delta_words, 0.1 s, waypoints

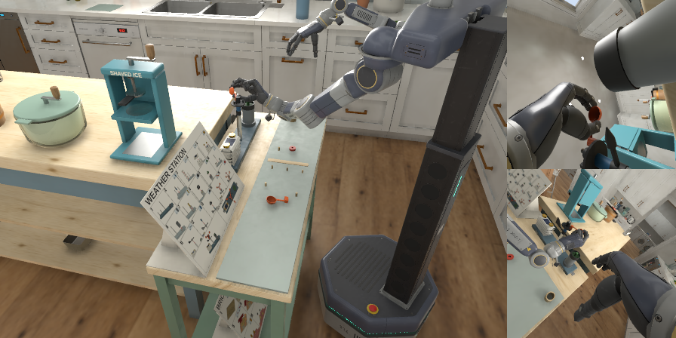R 198 587 1579, -17 98 -3, -97 -17 -19, 96, tips 15 -12 123, 21 106 124, 4 106 125, -13 107 122, -28 104 102. L -96 686 1436, -92 -17 -36, 21 55 -80, 28, tips 15 -26 124, 24 -69 125, 6 -69 125, -10 -42 56, -22 -41 51. Base. Camera 1705, -1 61 80, 100 2 0

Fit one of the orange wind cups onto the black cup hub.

R right 0 L right 0 cw 1 open 11t500506500i500494500m500494500r500500501l501501501 B500500500
